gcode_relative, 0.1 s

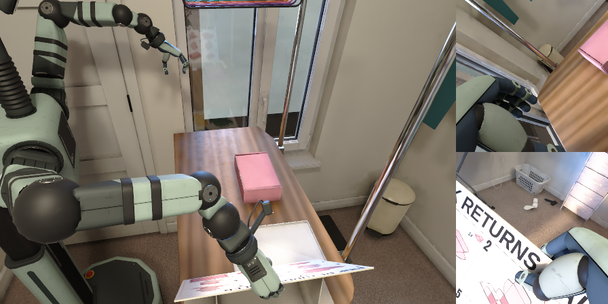R 526 -564 1100, 48 12 -87, 0 -99 -13, 0, tips 14 36 103, 15 47 105, 4 42 105, -10 40 102. L 527 259 1273, 0 -1 -100, -98 18 0, 57, tips 13 -4 105, 18 -74 105, 3 -74 105, -10 -75 102. Base. Camera 314 -785 1661, 31 73 -60, 92 -39 1

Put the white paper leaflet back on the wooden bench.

T1 G91 G1 X1.3 Y6.1 Z3.8
T2 G91 G1 X0.0 Y0.0 Z0.0 A0.0 B0.0 C0.0 S57.6
